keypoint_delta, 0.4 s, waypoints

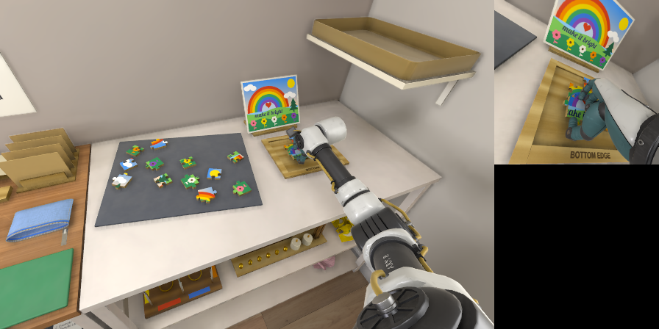R 210 565 666, -9 99 4, -8 -5 100, 26, tips 17 19 107, 16 75 108, 6 45 62, -10 43 56, -22 42 51. Base. Head -35 38. Camera 579, 3 68 73, 100 -5 0

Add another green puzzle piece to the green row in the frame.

R490501504519500507521504477t500511497i502487496m500499500r500500500l500500500 B500500500
